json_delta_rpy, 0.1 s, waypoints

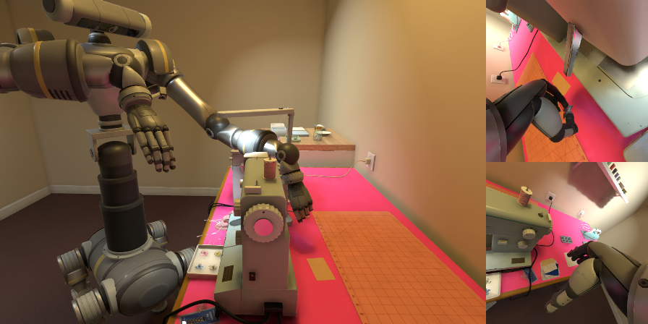R 593 -65 1093, 1 0 -100, 100 0 1, 81, tips 13 -10 103, 18 89 104, 3 90 105, -11 90 102, -24 88 86. L 651 343 835, -4 37 -93, -76 60 27, 6, tips 15 -25 90, 15 -51 91, 5 -36 57, -8 -35 50, -18 -34 46. Camera 1102 -279 1246, -72 63 -29, 66 75 -1

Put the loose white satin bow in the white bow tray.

{"right": {"position": {"x": 1.3, "y": -0.1, "z": 10.0}, "rotation": {"roll": 0.1, "pitch": 0.7, "yaw": -0.1}}, "left": {"position": {"x": -1.5, "y": 0.1, "z": 10.0}, "rotation": {"roll": -0.6, "pitch": 0.8, "yaw": 0.4}, "grip": 0.03, "thumb": {"thumb_x": 0.4, "thumb_y": -2.3, "thumb_z": -0.9}, "index": {"index_x": 0.0, "index_y": 2.6, "index_z": -1.1}, "ring": {"ring_x": -0.1, "ring_y": 0.9, "ring_z": 0.4}, "little": {"little_x": 0.5, "little_y": 1.0, "little_z": 0.9}}}
